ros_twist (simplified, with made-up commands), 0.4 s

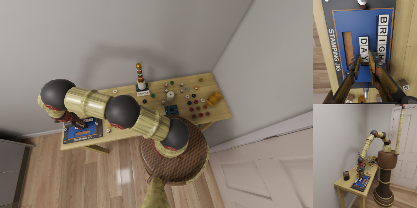R 652 269 60, 0 -1 -100, 76 -65 1, 21. Camera 20 148 1070, 26 -34 -90, -79 -62 1

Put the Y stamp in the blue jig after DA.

twist: {linear: {x: 0.000, y: 0.000, z: -0.001}, angular: {x: 0.00, y: 0.00, z: 0.00}}
gripper: {position: 0.036}
